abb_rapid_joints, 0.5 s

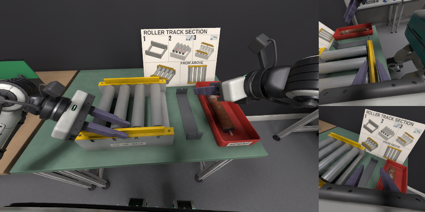R joints 93 65 -85 137 -123 62 56, 485 -153 976, 69 32 -65, 43 -90 0, 61. L joints 15 49 -5 133 -84 85 -34, 339 126 914, 7 -75 -66, -100 -9 0, 32. Torso joints 288. Base. Head 2 49. Camera 148 3 1254, 66 2 -75, 4 -100 0
T_ROB_R: MoveAbsJ [93.0,65.3,-85.4,137.2,-122.6,62.1,55.5], vmax, fine, tool0;
T_ROB_R: g_MoveTo 61.2;
T_ROB_L: MoveAbsJ [15.0,49.2,-5.0,132.6,-83.7,85.3,-33.7], vmax, fine, tool0;
T_ROB_L: g_MoveTo 32.4;
Set_torso [288.0];
Set_base [0.0,0.0,0.0];
Set_head [2.2,48.7];

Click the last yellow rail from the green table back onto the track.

T_ROB_L: MoveAbsJ [19.5,52.0,-1.3,131.5,-76.9,88.3,-31.6], vmax, fine, tool0;
T_ROB_L: g_MoveTo 70.4;
Set_base [-0.1,0.0,0.0];
